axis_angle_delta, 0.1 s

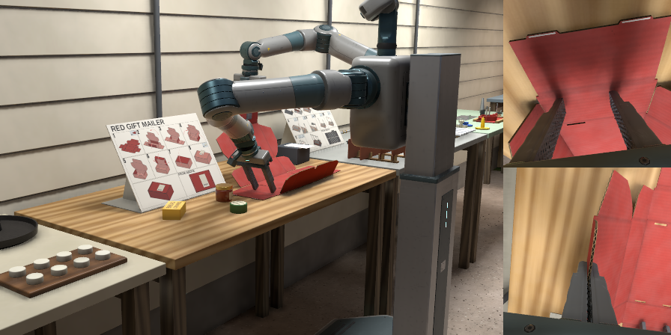R 646 -44 231, 6 0 -100, -100 0 -6, 2. L 411 190 19, 0 -55 -84, 100 0 0, 63. Base. Camera -749 1944 534, 56 -80 -21, -82 -57 0

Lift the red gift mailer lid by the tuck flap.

right position: -7.4 0.0 3.7; rotation: -0.03 0.99 0.14 3.7; gripper: 0.0
left position: -0.1 0.3 -1.0; rotation: 0.98 0.11 0.19 1.1
base: 0.0 0.0 0.0
